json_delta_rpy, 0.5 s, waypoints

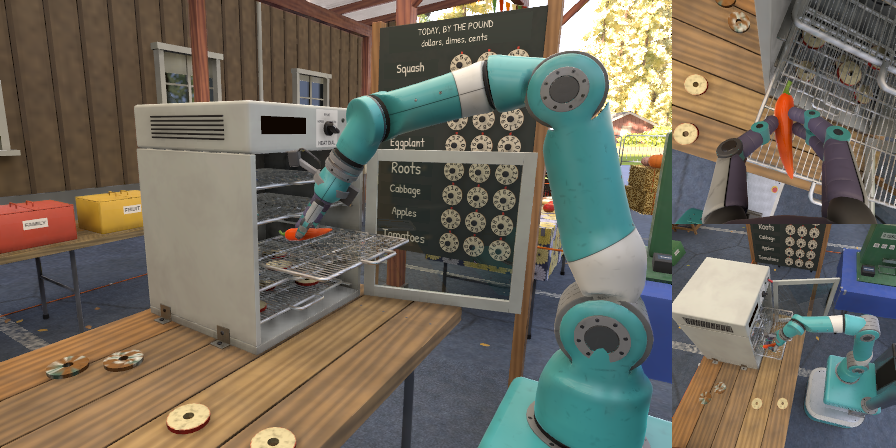R 517 45 953, 55 8 -83, 38 -91 16, 10, tips 0 -12 122, 10 11 123, -10 14 123. Camera 48 627 1125, 55 -81 -21, -82 -57 1

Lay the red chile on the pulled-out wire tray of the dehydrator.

{"arm": {"position": {"x": 4.2, "y": -94.2, "z": -25.0}, "rotation": {"roll": 0.1, "pitch": 2.8, "yaw": 4.6}, "grip": 0.00, "thumb": {"thumb_x": 0.0, "thumb_y": 4.2, "thumb_z": -1.4}, "index": {"index_x": 0.0, "index_y": -2.1, "index_z": -0.9}, "middle": {"middle_x": 0.0, "middle_y": -4.1, "middle_z": -1.2}}}
